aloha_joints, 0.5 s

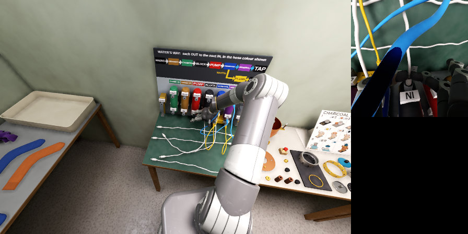R joints 37 55 23 94 -27 21 -82, 696 -179 873, 33 7 -94, 31 94 18, 3, tips 0 -15 157, 30 100 174, 0 11 158, -30 101 173. Torso joints 844. Base. Head -8 48. Camera 13 147 1712, 66 -9 -74, -14 -99 0
[0.646, 0.960, 0.403, 1.640, -0.476, 0.372, -1.426, 0.02, 0.000, -0.015, 0.157, 0.030, 0.100, 0.174, 0.000, 0.011, 0.158, -0.030, 0.101, 0.173, 0.844, 0.000, 0.000, 0.000, -0.141, 0.838]

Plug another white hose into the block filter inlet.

[0.645, 0.938, 0.393, 1.683, -0.475, 0.330, -1.405, 0.00, 0.000, -0.009, 0.154, 0.030, 0.095, 0.176, 0.000, 0.004, 0.155, -0.030, 0.096, 0.176, 0.844, 0.001, 0.000, 0.000, -0.141, 0.838]
